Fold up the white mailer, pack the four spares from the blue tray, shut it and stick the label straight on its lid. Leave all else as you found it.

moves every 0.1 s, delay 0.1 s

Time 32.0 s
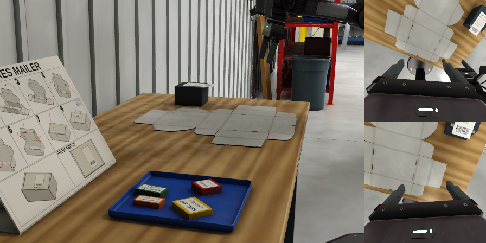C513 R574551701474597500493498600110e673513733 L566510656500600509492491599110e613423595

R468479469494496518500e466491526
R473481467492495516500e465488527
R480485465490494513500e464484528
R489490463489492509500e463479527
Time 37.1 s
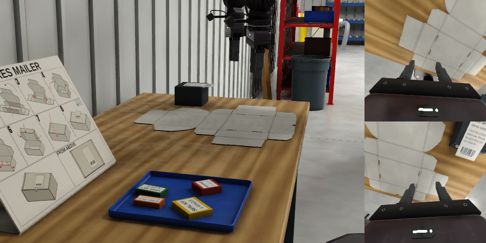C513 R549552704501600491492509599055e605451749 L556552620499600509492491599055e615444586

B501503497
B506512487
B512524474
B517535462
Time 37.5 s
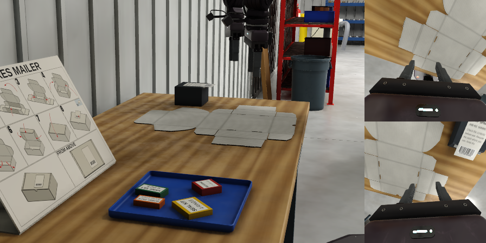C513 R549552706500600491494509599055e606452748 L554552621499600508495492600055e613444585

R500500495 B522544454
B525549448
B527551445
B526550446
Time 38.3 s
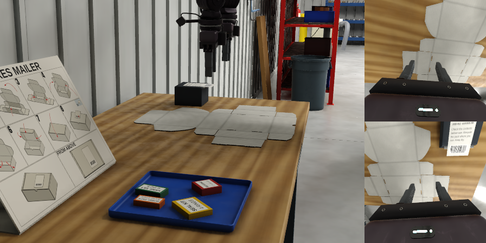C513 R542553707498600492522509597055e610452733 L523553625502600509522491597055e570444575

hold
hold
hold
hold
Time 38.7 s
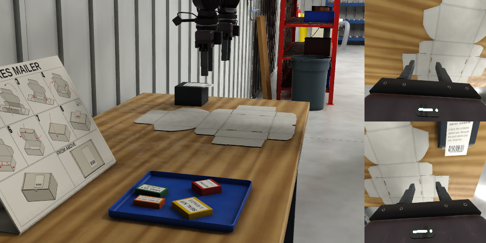C513 R542552709498600491525509596055e610451732 L521552627502600508526491596055e565443575

hold
hold
hold
hold
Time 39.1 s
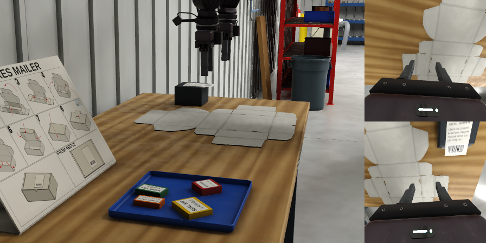C513 R542553709498600492525509596055e610452732 L520553626502600508525491596055e566444575

hold
hold
R502500500 L502500500
R501505500e497508495 L501505499e500509506
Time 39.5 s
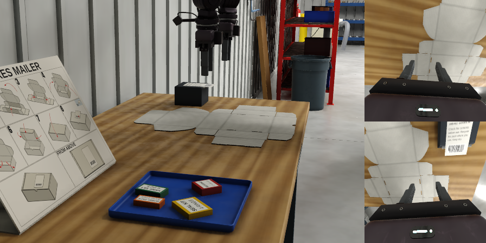C513 R542552709498600492525509596055e610452732 L521552626502600508525491596055e565443575

R501513499e497515495 L501513499e500516505
R502520499e497522495 L501520500e500523505
R502524499e497525494 L501524500e500526506
R502525500e497525493 L502525500e500526507
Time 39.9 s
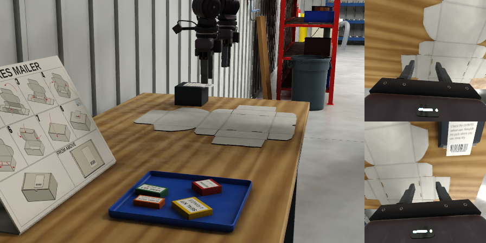C513 R542560709498600492525509596055e610457732 L520560626502600508525491596055e565449575

R502520500e497521494 L503520500e500522506
R502515500e497518496 L502515499e500519504
R502516500e497519496 L501516499e500520504
R502520500e497522495 L502520499e500523505
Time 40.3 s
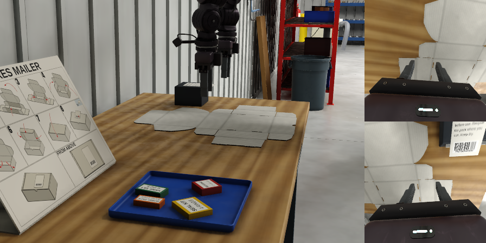C513 R542569709498600492525509596055e610466731 L521569626502600508525491596055e566458576

R501520499e497523495 L502520500e500523505
R501518499e498522496 L501518500e500522504
R502514500e498519498 L501514500e500520503
R502507500e498512497 L502507499
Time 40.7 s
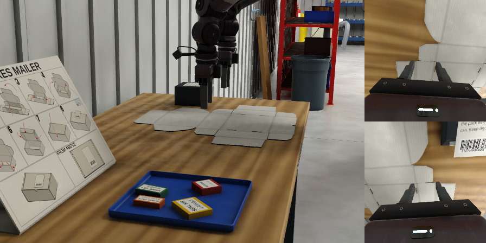C513 R542578709498600492525509596055e609476731 L521578627502600508526491596055e565468576

hold
hold
hold
hold
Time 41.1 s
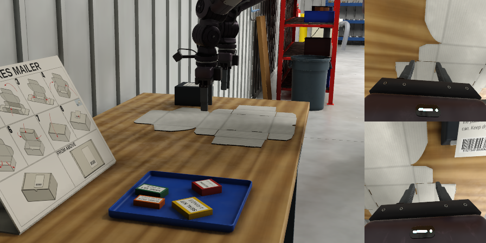C513 R542579709498600492525509596055e610478732 L521579626502600508525491596055e565470575

hold
R501499500 L500500499
R500499500 L500500498
hold
L501499499
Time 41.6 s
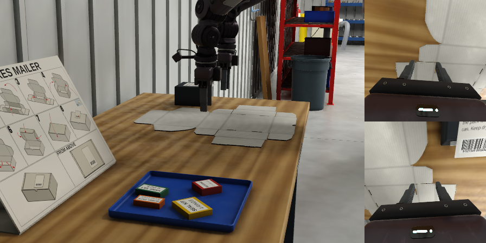C513 R542579709498600492525509596055e609478731 L520579626502600508525491596055e565470575

hold
hold
R502514500 L502513501
R503528501 L502528502
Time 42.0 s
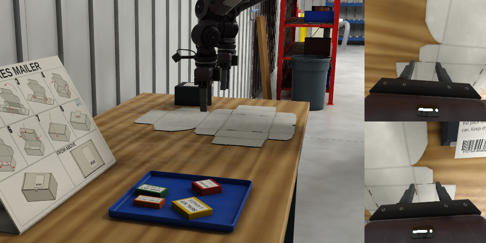C513 R542580709498600491525509596055e609478731 L520580626502600508525491596055e565470575

R504534501 L503534501
R503532501500501500500 L501532501
R503529500 L502529501
R503524499 L503524501
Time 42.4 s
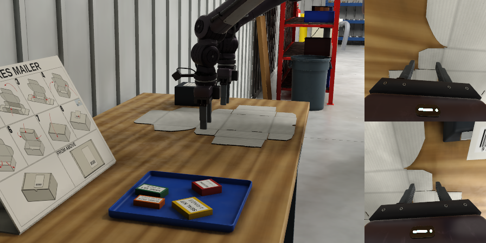C513 R542595709498600491526509596055e608486726 L520595627503600508525491596055e567480581

R502513500 L503513500
R502504500 L502504500
hold
hold
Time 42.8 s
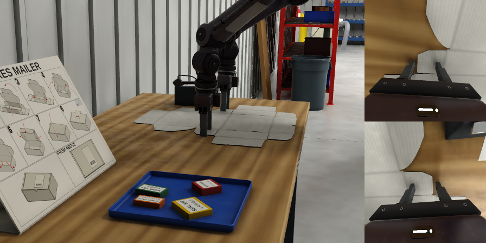C513 R542599709498600492526508596055e607490721 L521599627502600508525492596055e568484585

R502503497 L503502502
R501502494 L503501505
R500501492 L504501507
R500501491 L504500509
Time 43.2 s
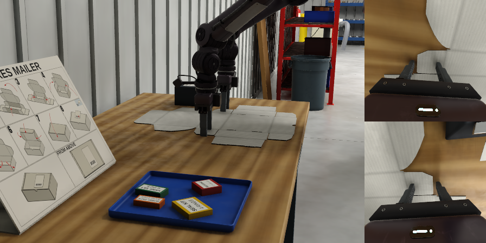C513 R542599709498600494526507596057e607490721 L521599628502600507525493597057e568484585

R500499492 L504499507
R501496493 L503496503
R502492495497500501500 L502491502502500500500e498493498
R501486495496500502500 L502486503504500499500
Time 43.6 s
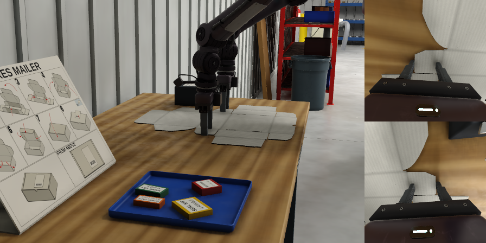C513 R542598707498600493526508596056e607490721 L521598629502600507525492596057e568484585

R501481494492500503500e504489515 L503481504508500498500
R501478493487499503500e507490517 L504478505513500497500
R500477490485499504500 L505477508515500496500
R499477488484500504500 L505477511516500496500
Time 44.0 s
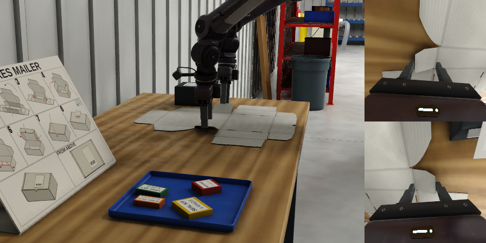C513 R542592706495598482525518595056e610486729 L521592630504598518525482595056e567479577

R498479488485500504500 L504479512515500496500
R498482486486500504500 L504483513514500496500
R497488483487500503500 L506488517513500497500
R496493480489500503500 L507493519511500497500
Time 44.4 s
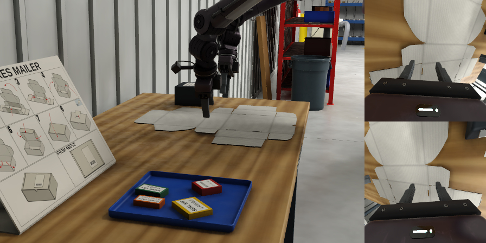C513 R540583701489591461523540588055e616485737 L523583636510591539523460588055e568478568

R496499478494500502500 L507499521506500498500
R496504477 L507504523
R495507476 L508508523
R496510478 L507510521
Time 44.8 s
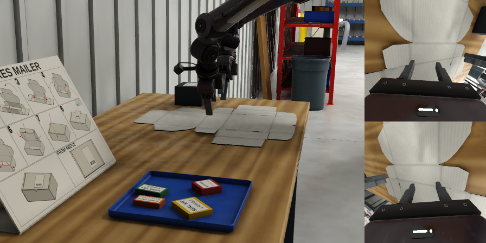C513 R538583691487587452522550584055e615488734 L526583645513587548522450584055e568482570

R497512481 L506512519
R498514484 L505514515
R499514488 L504514511
R500513492 L504513507e502508517
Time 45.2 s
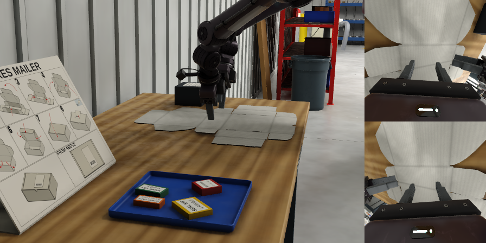C513 R535589682487587452522550584055e611492727 L528589654513587548522450584055e568486577

R501510496 L503510503e502505512
R502505499
R503490503 L500490496
R504475509501500500500e501485514 L499476490499500501500
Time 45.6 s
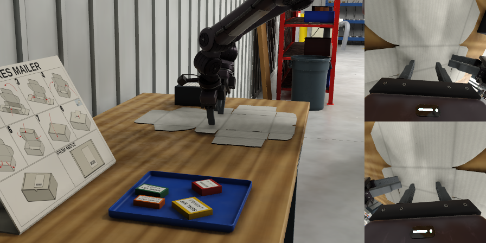C513 R535593681487587452522550584055e610495723 L528592656513587548522450584055e569488581

R506467517505500499500e501478518 L497468483496500502500
R510467522508500498500e503477518 L498467476492500502500
R518472524510500497500e506479519 L504472470489500502500
R528480523511500496500e510482520 L513479467488500503500
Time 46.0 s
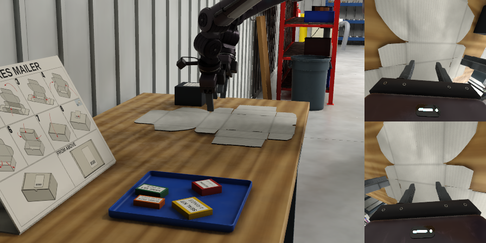C513 R538579689488591460523542588055e613486733 L527579647510591540523458588055e567479573

R540492515510500497500 L528492467490500502500
R549502507508500498500 L539502469492500502500
R553507504508500498500 L544507471492500502500e506494478
R552507503507500498500 L544507472492500501500
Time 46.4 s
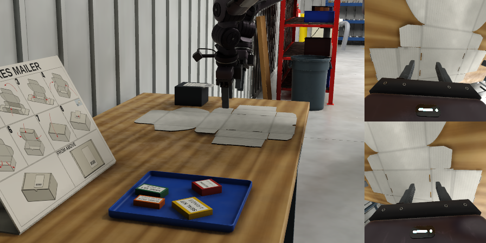C513 R556577695492596474525528593055e621482744 L540577633506596527524472593055e569472560

R551507503507500497500 L543508472493500501500
R551509503507500497500e517500512 L543510472493500502500
R549514502507500498500e514502509 L542514474493501502500
R546519500506500498500e512506506 L541518477494500501500
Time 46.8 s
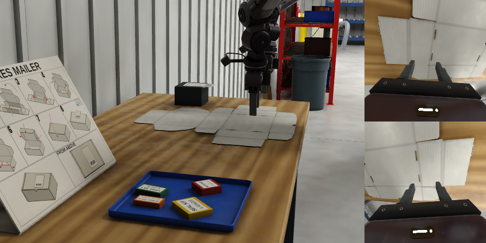C513 R579581696495599484526516595055e631482752 L559581621503599516525484595055e572471550

R542523498505500498500e509511502 L538523481495500501500
R535524497504500499500e507511500 L532524486496500501500e504519497
R521516498 L519515492e505517497
L506504497499500500500
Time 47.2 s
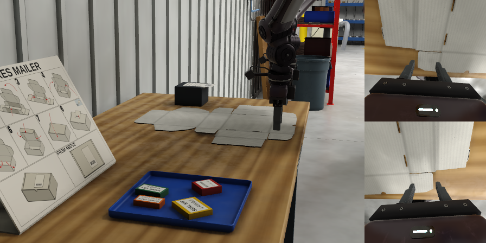C513 R596591695498600491526509596055e636485753 L574591613502600509525491596055e575477547

R501500500
hold
R501499500
hold
